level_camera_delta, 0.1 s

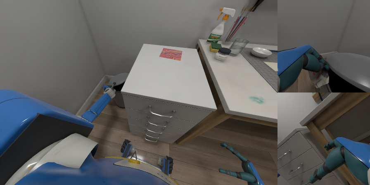R 400 531 44, -82 17 54, 54 -9 84, 96, tips 15 -12 123, 21 106 124, 4 106 125. L -278 686 646, 25 65 72, 94 0 -33, 0, tips 10 -57 118, 20 -37 120, 4 -69 124. Base. Head 20 50. Camera 1089, 0 77 64, 100 0 0

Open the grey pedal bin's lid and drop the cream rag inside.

R500500500i500500500 L487465513501500500500t508485492i498511494m500506498
